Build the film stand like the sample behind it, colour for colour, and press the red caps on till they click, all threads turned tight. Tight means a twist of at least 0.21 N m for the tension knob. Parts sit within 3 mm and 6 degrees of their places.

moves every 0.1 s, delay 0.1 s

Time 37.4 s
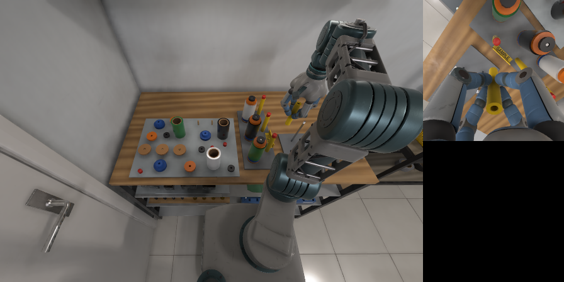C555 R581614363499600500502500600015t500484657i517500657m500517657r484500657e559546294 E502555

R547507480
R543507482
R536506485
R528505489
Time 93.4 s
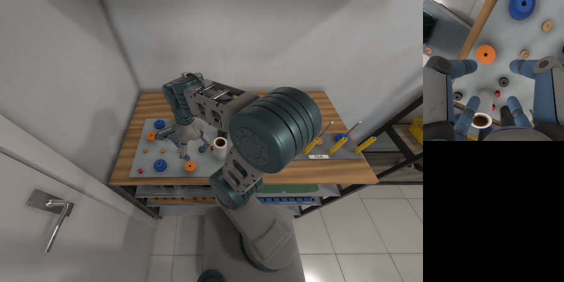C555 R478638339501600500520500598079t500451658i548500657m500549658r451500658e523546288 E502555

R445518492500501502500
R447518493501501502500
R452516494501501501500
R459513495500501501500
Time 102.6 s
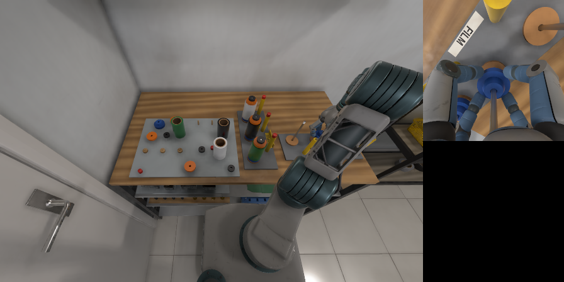C555 R629654370500600500502500600050t500465657i535500657m500534657r466500657e589555321 E502555

R500499500t500498500i502500500m500502500r498500500
R499497500t500496500i504500500m500504500r496500500
R498490501500499500500t500489500i510500500m500510500r489500500
R496481501t500487500i512500500m500512500r487500500
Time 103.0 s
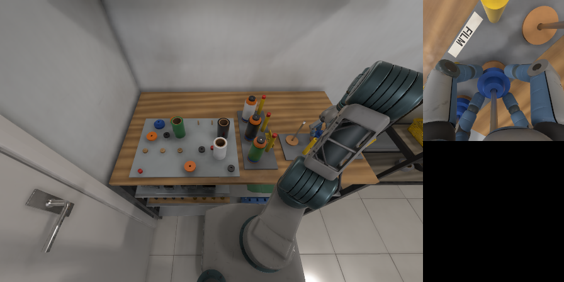C555 R629654370500600500504500600055t500463657i538500657m500537657r464500657e588555320 E502555

R494468500t500491500i509500500r490500500
R493458501i504500500m500505500
R492450501
R489447502500501500500
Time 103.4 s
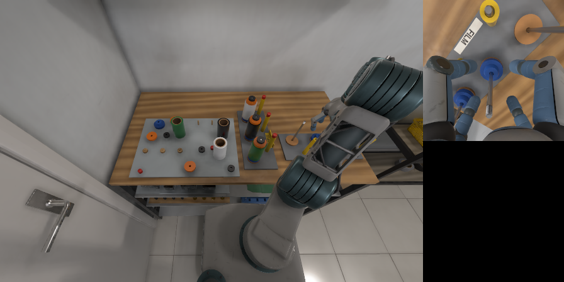C555 R627644370500600500503500600077t500451657i548500657m500548657r452500658e584552317 E502555

R481448502500502501500
R471455503500503501500
R459472506499504500500
R449488508499505500500
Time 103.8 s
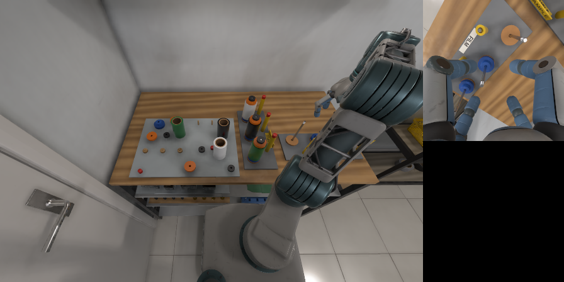C555 R619621371500600501506499600078t500451657i548500657m500548657r451500658e577549312 E502555

R443498508499506501500
R443502507500506501500
R443503507500505500500
R443503508500505500500
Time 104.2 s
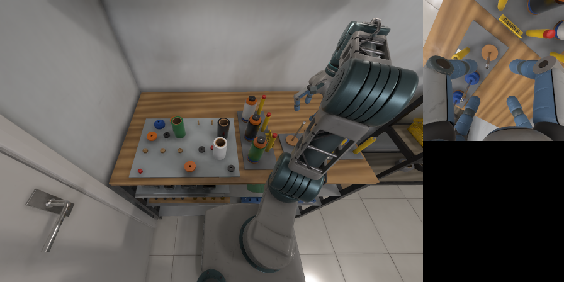C555 R599618373500600500513500599078t500451657i548500657m500548657r451500658e565547309 E502555

R443503507500505501500
R443503507500506501500
R443503507500506501500
R443503508500505500500
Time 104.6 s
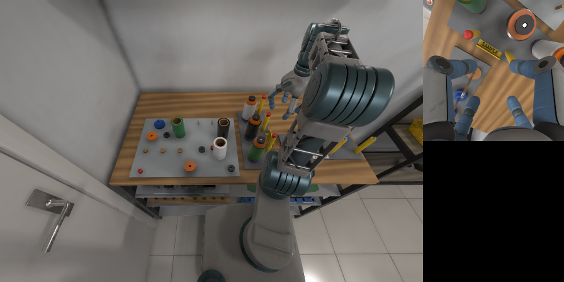C555 R572619377500600500522500598078t500451657i548500657m500548657r451500658e554546307 E502555

R444503508500505500500
R443502508500505501500
R443503507500505501500
R444503507500505500500
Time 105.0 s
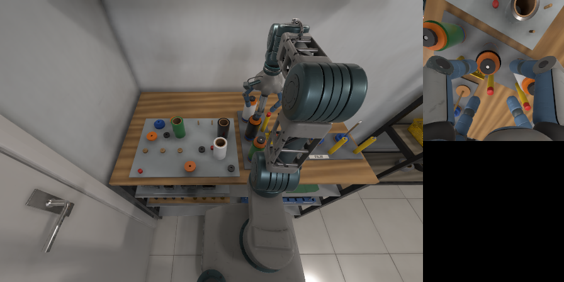C555 R548620380500600500530500595078t500451657i548500657m500548657r451500658e545546308 E502555

R444504507500506500500
R443505508500506501500
R444506508500505501500
R444507507500505501500
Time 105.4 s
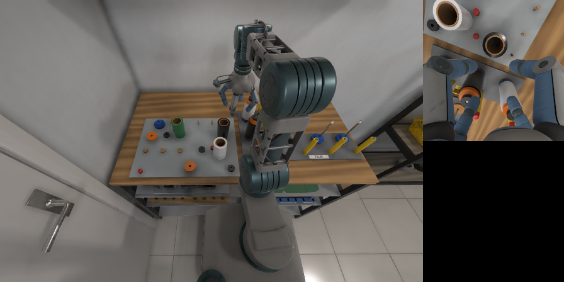C555 R524622383501600500538500593078t500451657i548500657m500548657r451500658e535547312 E502555

R444507507500505500500
R443507507501505500500
R443507508501506501500
R444506507501506501500
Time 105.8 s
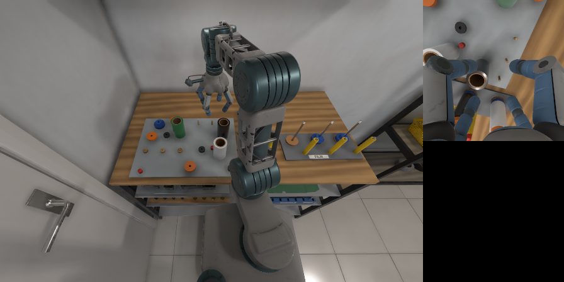C555 R500625385501600500545500589078t500451657i548500657m500548657r451500658e524549319 E502555

R445506508500505500500
R444507508500505500500
R444507507500505501500
R444507507501505501500
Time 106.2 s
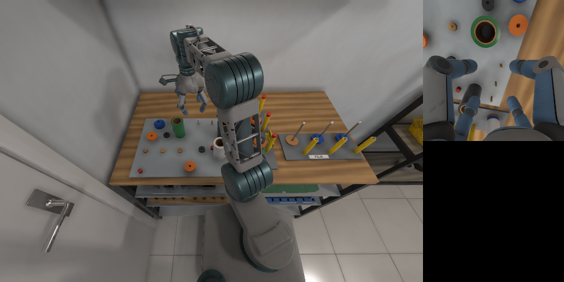C555 R476628388501600499552500585078t500451657i548500657m500548657r451500658e510554326 E502555

R444507507501506501500
R444509508501506501500
R447514508501505500500
R451522507501505500500
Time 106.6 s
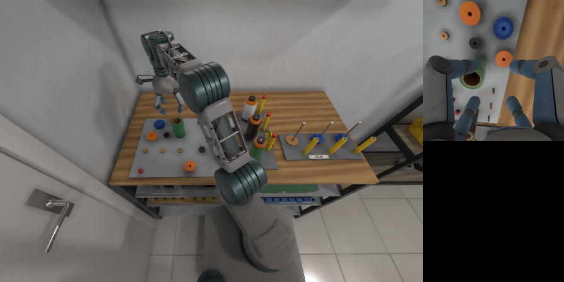C555 R452631391500600500559500580078t500451657i548500657m500548657r451500658e494564333 E502555

R460531505500504501500
R471535504500502501500
R483531504501501501500
R489524503501501501500
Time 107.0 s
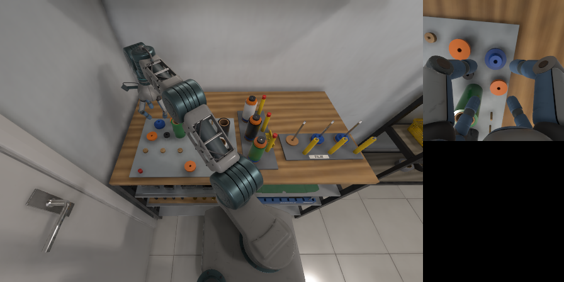C555 R435643393501600499564500577078t500451657i548500657m500548657r451500657e481579338 E502555

R494512501
hold
R500500500
R501500500
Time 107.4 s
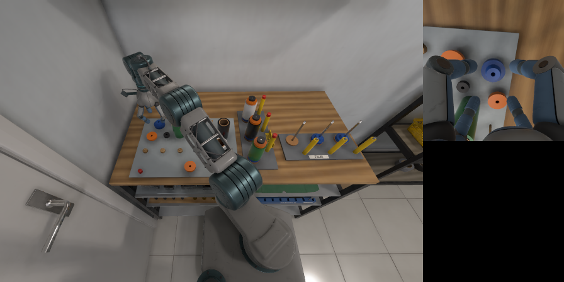C555 R432649393500600500565500576078t500451657i548500657m500548657r451500657e479583339 E502555

hold
hold
R500514500t500505500i495500500m500495500r505500500
R500527500
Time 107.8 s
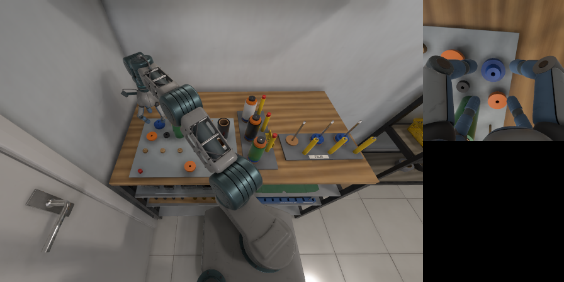C555 R432649393500600500565500576078t500451657i548500657m500548657r451500657e479583339 E502555

R500531500t500505500i495500500m500495500r505500500
R500525500t500505500i495500500m500495500r505500500
R500518500t500505500i495500500m500495500r505500500
R501512500t500505500i495500500m500495500r505500500
